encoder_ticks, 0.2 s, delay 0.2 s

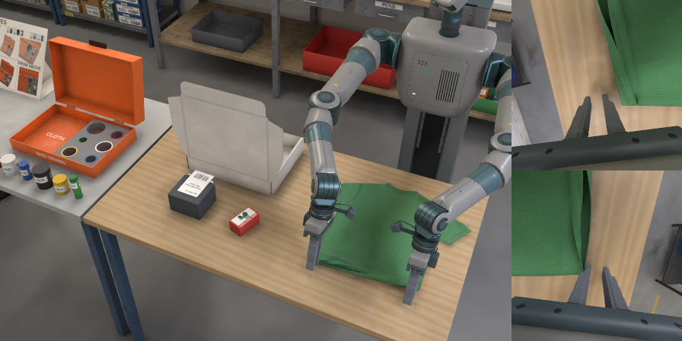R joints 89 9 -95 38 -95 69 -60, 895 -143 826, 31 1 -95, 95 0 31, 24. L joints 91 10 -101 40 -91 68 -59, 893 150 828, 31 0 -95, -95 0 -31, 24. Torso joints 596. Base. Camera 1947 244 2183, -66 -36 -66, -45 89 -3
3059,2152,962,2475,966,2838,1367,24,3078,2165,904,2499,1015,2817,1381,24,596,0,0,2048

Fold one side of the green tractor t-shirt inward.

3065,2141,965,2452,968,2838,1353,35,3084,2156,908,2477,1016,2818,1367,35,596,0,0,2048
